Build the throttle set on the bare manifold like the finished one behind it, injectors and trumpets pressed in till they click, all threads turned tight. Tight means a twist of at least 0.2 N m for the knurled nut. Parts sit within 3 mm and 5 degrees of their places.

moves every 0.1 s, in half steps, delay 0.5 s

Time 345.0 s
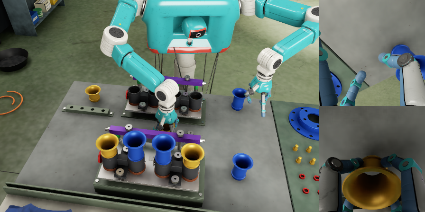C543 R508714446500600499452501587044t500473622i528500622m500530622r470500622e457636492 L604698471500600500400500497034t500524623i596500609m500477623r404500609e660629514

R560434560502502499500
R562446563
R564464567500502500500
R560482560
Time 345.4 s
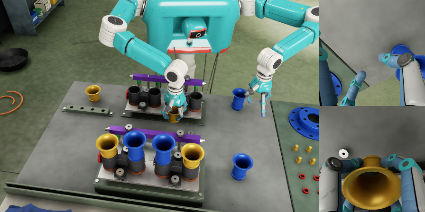C543 R518698456500600499453501588044t500473622i528500622m500530622r470500622e458625492 L604698471500600500400500497034t500524623i596500609m500477623r404500609e660629514

R549496548
R534504535502502499500
R518502519
hold
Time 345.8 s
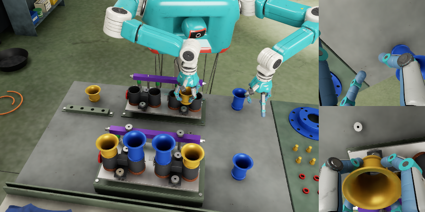C543 R532686469500600499454501589044t500473622i528500622m500530622r470500622e464618492 L604698471500600500400500497034t500524623i596500609m500477623r404500609e660629514

hold
hold
R500504500
R500512500499500503500
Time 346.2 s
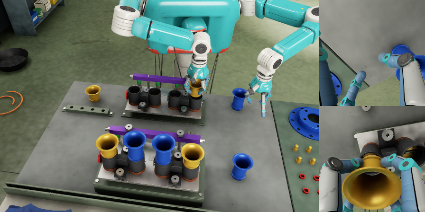C543 R540687477501600500455500590044t500473622i528500622m500530622r470500622e470618492 L604698471500600500400500497034t500524623i596500609m500477623r404500609e660629514

R500514500
R501514502
R499516503
R499516503
R498516501
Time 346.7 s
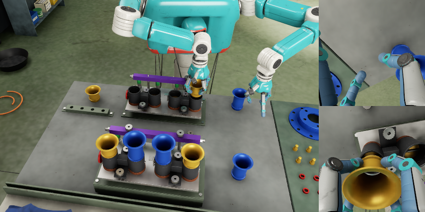C543 R540688477500600500455500589044t500473622i528500622m500530622r470500622e471618492 L604698471500600500400500497034t500524623i596500609m500477623r404500609e660629514

R498516501
R498522501
R498528501
R498530501
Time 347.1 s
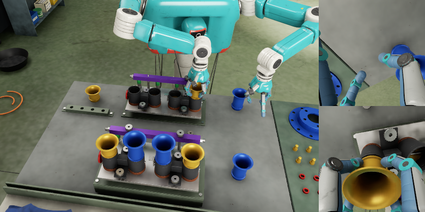C543 R540692477500600500455500589044t500473622i528500622m500530622r470500622e472621492 L604698471500600500400500497034t500524623i596500609m500477623r404500609e660629514

R498528501
R498518501m500452464r547500464
R498508501
R498500501
